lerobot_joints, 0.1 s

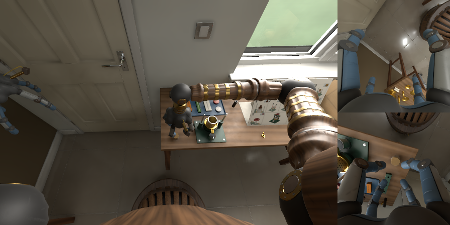R joints 40 71 -107 127 65 -89 31, 465 -69 134, 0 -1 -100, 51 86 -1, 65, tips 0 -43 178, 43 0 179, 0 42 179, -43 0 179. L joints -90 -66 109 111 73 -115 103, 500 610 315, 0 0 -100, 0 -100 0, 195, tips 0 110 179, 110 0 179, 0 -110 179, -110 0 179. Torso joints 384. Base. Camera 105 0 854, 53 -3 -84, -5 -100 0
{"right_j1.pos": 40.2, "right_j2.pos": 71.1, "right_j3.pos": -107.0, "right_j4.pos": 127.4, "right_j5.pos": 64.7, "right_j6.pos": -89.0, "right_j7.pos": 30.8, "right_grip.pos": 33, "right_thumb_x.pos": 0.0, "right_thumb_y.pos": -42.6, "right_thumb_z.pos": 178.5, "right_index_x.pos": 42.6, "right_index_y.pos": -0.1, "right_index_z.pos": 179.0, "right_middle_x.pos": 0.3, "right_middle_y.pos": 42.2, "right_middle_z.pos": 179.1, "right_ring_x.pos": -42.8, "right_ring_y.pos": 0.5, "right_ring_z.pos": 179.2, "left_j1.pos": -90.0, "left_j2.pos": -66.3, "left_j3.pos": 109.4, "left_j4.pos": 111.3, "left_j5.pos": 72.9, "left_j6.pos": -115.3, "left_j7.pos": 103.3, "left_grip.pos": 100, "left_thumb_x.pos": 0.0, "left_thumb_y.pos": 109.8, "left_thumb_z.pos": 178.8, "left_index_x.pos": 109.8, "left_index_y.pos": 0.0, "left_index_z.pos": 178.8, "left_middle_x.pos": 0.0, "left_middle_y.pos": -109.8, "left_middle_z.pos": 178.8, "left_ring_x.pos": -109.8, "left_ring_y.pos": 0.0, "left_ring_z.pos": 178.8, "t1.pos": 384.0, "forward.pos": 0.0, "left.pos": 0.0, "turn_left.pos": 0.0}

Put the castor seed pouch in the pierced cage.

{"right_j1.pos": 39.6, "right_j2.pos": 69.7, "right_j3.pos": -109.0, "right_j4.pos": 126.0, "right_j5.pos": 62.3, "right_j6.pos": -87.5, "right_j7.pos": 30.9, "right_grip.pos": 34, "right_thumb_x.pos": 0.0, "right_thumb_y.pos": -42.8, "right_thumb_z.pos": 178.6, "right_index_x.pos": 42.1, "right_index_y.pos": -0.1, "right_index_z.pos": 178.9, "right_middle_x.pos": 0.3, "right_middle_y.pos": 42.0, "right_middle_z.pos": 178.8, "right_ring_x.pos": -43.2, "right_ring_y.pos": 0.5, "right_ring_z.pos": 179.4, "left_j1.pos": -90.0, "left_j2.pos": -66.3, "left_j3.pos": 109.4, "left_j4.pos": 111.4, "left_j5.pos": 73.0, "left_j6.pos": -115.4, "left_j7.pos": 103.4, "left_grip.pos": 100, "left_thumb_x.pos": 0.0, "left_thumb_y.pos": 109.8, "left_thumb_z.pos": 178.8, "left_index_x.pos": 109.8, "left_index_y.pos": 0.0, "left_index_z.pos": 178.8, "left_middle_x.pos": 0.0, "left_middle_y.pos": -109.8, "left_middle_z.pos": 178.8, "left_ring_x.pos": -109.8, "left_ring_y.pos": 0.0, "left_ring_z.pos": 178.8, "t1.pos": 383.3, "forward.pos": 0.0, "left.pos": -0.2, "turn_left.pos": 0.0}
